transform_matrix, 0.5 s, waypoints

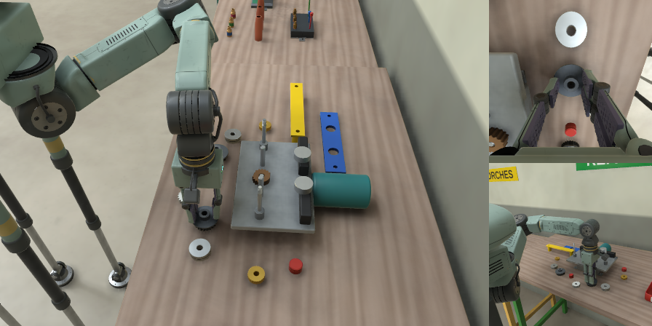R 584 -157 41, 0 0 -100, -100 0 0, 34. Base. Camera 708 -645 670, -6 70 -71, 100 7 -1
matrix: -0.001 -1.000 -0.001 0.584 -1.000 0.001 0.000 -0.157 0.000 0.001 -1.000 0.041; gripper: 0.034
base: 0.000 0.000 0.000

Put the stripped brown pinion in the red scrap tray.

matrix: -0.001 -1.000 -0.002 0.606 -1.000 0.001 0.001 -0.143 -0.001 0.002 -1.000 0.121; gripper: 0.049
